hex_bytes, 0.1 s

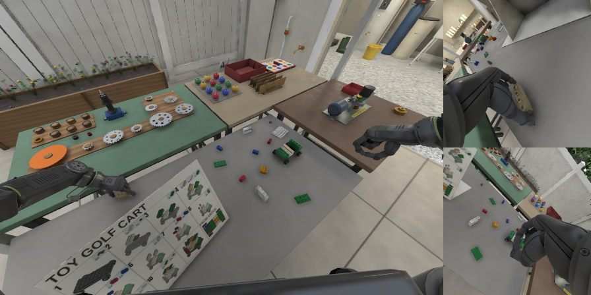R 393 343 271, 0 100 0, -63 0 78, 0, tips 14 33 90, 17 42 91, 6 37 57, -8 35 50, -18 34 46. L -428 653 297, 0 100 0, -99 0 -13, 54, tips 13 6 104, 13 -85 105, 6 -36 62, -9 -34 55, -18 -33 50. Base. Head -4 49. Camera 1434, 0 75 66, 100 0 0

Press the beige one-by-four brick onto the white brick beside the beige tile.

800800800800800800FF1800800800800800800800800800800800800800800800800800800800800800555800800800800800800800800800800800800800800800800800800800800
